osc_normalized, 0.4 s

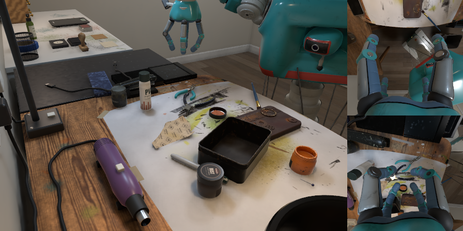R 390 -442 146, 0 -1 -100, -15 99 -1, 44, tips 0 -33 123, 24 0 123, 0 24 123, -24 0 123. L 417 -39 356, 0 0 -100, 0 -100 0, 126, tips 0 73 123, 73 0 123, 0 -73 123, -73 0 123. Camera 1124 -277 369, -83 -22 -52, -26 97 1

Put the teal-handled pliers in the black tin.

[0.036, -0.041, -0.106, -0.005, -0.003, 0.039, 0.93, 0.000, 0.108, -0.043, -0.156, 0.000, -0.080, 0.000, -0.156, -0.080, 0.156, 0.000, -0.080, 0.000, 0.000, 0.000, 0.000, 0.000, 0.000, -1.00, 0.000, 0.000, 0.000, 0.000, 0.000, 0.000, 0.000, 0.000, 0.000, 0.000, 0.000, 0.000]
